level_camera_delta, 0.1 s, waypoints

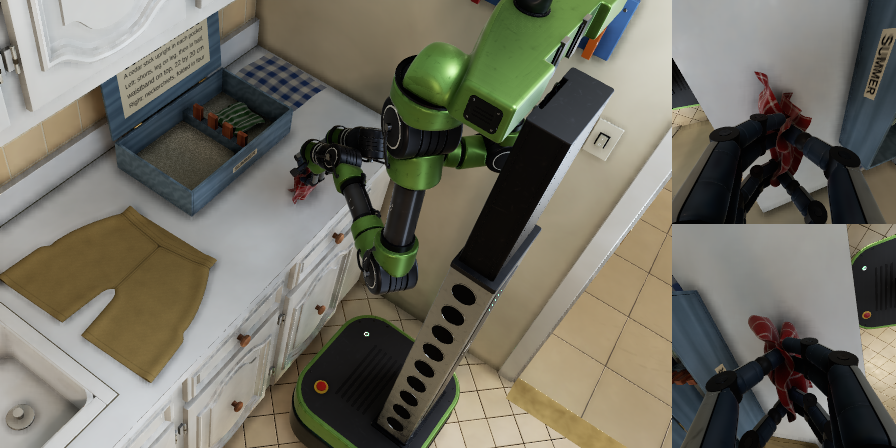R 190 1431 1397, -23 95 21, 63 31 -71, 0, tips 0 -7 142, 12 7 144, -12 8 144. L 136 1431 1348, -12 94 31, -66 -31 69, 0, tips 0 5 142, 12 -7 144, -12 -7 145. Base. Camera 1539, 12 77 63, 99 -15 0

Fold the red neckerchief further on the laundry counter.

R493477524503500502500t500514492i500489495m500488494 L493487524503500502501t500485492i500510496m500512495
